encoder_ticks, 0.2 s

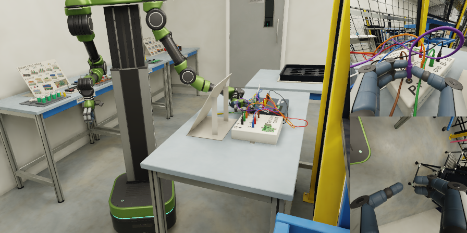R joints 0 -43 135 0 -99 -1, 257 -220 908, 55 1 -84, 84 0 55, 20, tips 0 -19 129, 12 18 130, -12 18 131. L joints 88 20 51 79 -105 -23, 333 705 948, 94 35 -6, 34 -94 -7, 5, tips 0 13 128, 12 -10 130, -12 -9 131. Torso joints 715. Base. Camera 1785 285 1505, -93 0 -36, 3 100 -7
2054,1556,3589,2049,922,2038,20,0,-19,129,12,18,130,-12,18,131,3045,2272,2626,2947,858,1791,5,0,13,128,12,-10,130,-12,-9,131,715,0,0,2048

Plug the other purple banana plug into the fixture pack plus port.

2053,1556,3589,2049,921,2039,20,0,-19,130,12,19,131,-12,18,131,3045,2276,2614,2944,860,1783,0,0,8,126,12,-5,127,-12,-5,129,715,0,0,2048
